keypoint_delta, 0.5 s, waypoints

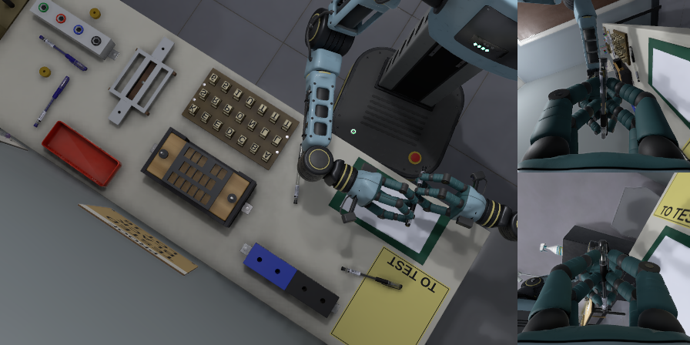R 310 1031 41, 90 8 -43, -19 95 -23, 8, tips 19 -11 131, 19 13 132, -19 11 131, -19 -11 131. L 348 1051 88, -92 5 38, -8 95 -31, 5, tips 19 10 131, 19 -11 131, -19 -11 131, -19 10 130. Base. Camera 1186, -1 99 11, 100 1 0

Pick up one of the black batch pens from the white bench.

R500500500502491502498509498t500495500i500505500m500505500r500495500 L500500500500495501500504498t500492497i500513494m500512495r500488495
